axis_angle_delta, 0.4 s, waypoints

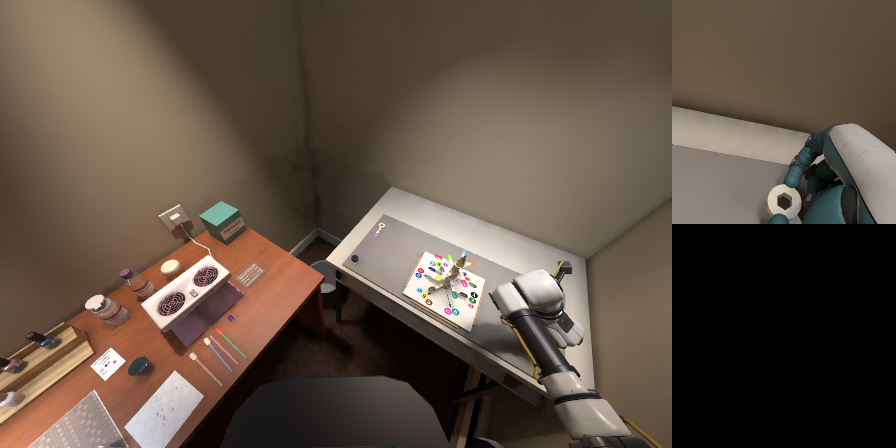R 297 -609 855, 23 -26 -94, -79 -62 -2, 13, tips 17 27 107, 18 66 108, 6 44 64, -10 41 58, -22 41 52. Base. Camera 75 -7 1516, 70 -1 -71, -2 -100 0

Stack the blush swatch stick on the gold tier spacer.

position: 4.4 3.4 3.6; rotation: 0.12 0.01 0.99 27.1; gripper: 0.0; thumb: 0.0 0.2 -0.1; index: 0.0 -0.4 -0.2; middle: 0.0 0.0 0.0; ring: 0.0 0.0 0.0; little: 0.0 0.0 0.0
base: 0.0 0.0 0.0
